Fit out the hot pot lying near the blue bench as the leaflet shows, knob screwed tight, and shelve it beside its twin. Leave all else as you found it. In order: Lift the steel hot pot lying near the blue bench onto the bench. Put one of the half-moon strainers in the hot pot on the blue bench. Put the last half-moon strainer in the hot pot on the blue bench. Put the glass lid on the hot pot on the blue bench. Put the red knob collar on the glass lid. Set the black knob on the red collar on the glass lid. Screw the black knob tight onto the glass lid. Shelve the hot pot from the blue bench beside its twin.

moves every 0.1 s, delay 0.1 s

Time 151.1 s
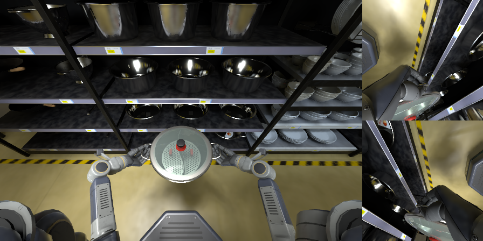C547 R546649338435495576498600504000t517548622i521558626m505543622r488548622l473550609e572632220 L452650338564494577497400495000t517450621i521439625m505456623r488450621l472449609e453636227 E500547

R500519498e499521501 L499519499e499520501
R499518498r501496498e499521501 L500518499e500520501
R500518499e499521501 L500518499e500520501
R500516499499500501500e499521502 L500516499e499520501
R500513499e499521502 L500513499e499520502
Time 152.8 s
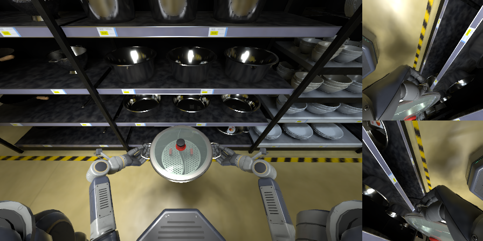C547 R546648338435496576498600504000t517548622i521558625m505543622r488548622l473550609e572633220 L452648337564494577497400495000t517450621i521439625m505456623r488450621l472449609e452637227 E500547

R500513498e499517500 L500514499e500517502
R500518499e499520501 L499518499e500520502
R500521499e499521501 L499521499e499521501
R500524499e499521500 L500524500e499521500
R500522499e499520500 L500522499e500520501
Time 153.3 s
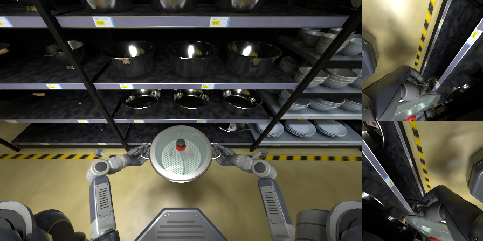C547 R546649338435496576498600504000t517548622i521558625m505543622r488548622l473550609e572633220 L452649338564494577497400495000t517450621i521439625m505456623r488450621l472449609e452637227 E500547

R500519499e499520501 L500519499e500520501
R500517499e499520501 L500517499e499520501
R500517499e499520501 L500518499e499520501
R500516499e499520501 L499516499e500520501
R500517499e499520501 L499517499e500520501
